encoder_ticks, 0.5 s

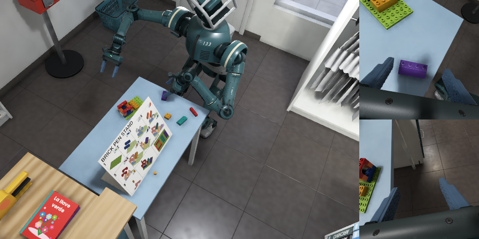R joints 60 72 -57 109 -114 54 24, 554 -329 117, 69 18 -70, 26 -97 0, 72. L joints 43 25 -54 132 -134 88 22, 368 -15 69, 34 -53 -78, -85 -53 0, 90. Torso joints 280. Base. Camera 1188 724 1447, -43 -33 -84, -66 75 5
2732,2867,1398,3291,750,2663,2320,72,2540,2338,1433,3548,519,3046,2296,90,280,0,0,2048

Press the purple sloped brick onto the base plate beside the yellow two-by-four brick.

2732,2867,1398,3291,750,2663,2321,72,2524,2345,1420,3523,505,3016,2274,81,280,0,0,2048
